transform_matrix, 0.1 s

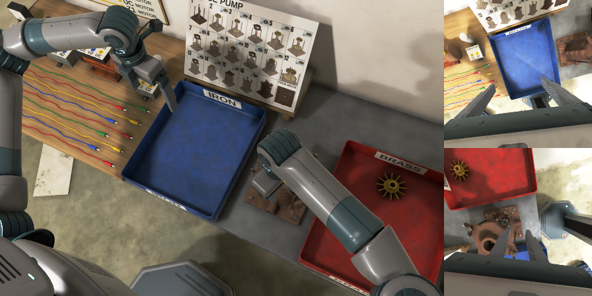R 539 -185 1049, 0 -1 -100, -98 21 0, 42. L 560 223 1154, 0 0 -100, 0 -100 0, 128. Base. Camera 272 -333 1980, 28 33 -90, 57 -81 -12
right matrix: -0.206 -0.979 0.004 0.539 -0.978 0.206 -0.007 -0.185 0.006 -0.005 -1.000 1.049; gripper: 0.042
left matrix: 1.000 0.000 -0.002 0.560 0.000 -1.000 -0.001 0.223 -0.002 0.001 -1.000 1.154; gripper: 0.128
base: 0.000 0.000 0.000

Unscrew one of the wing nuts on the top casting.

right matrix: -0.207 -0.978 0.000 0.527 -0.978 0.207 -0.003 -0.225 0.003 0.000 -1.000 1.050
left matrix: 1.000 0.000 -0.001 0.560 0.000 -1.000 0.000 0.222 -0.001 0.000 -1.000 1.154
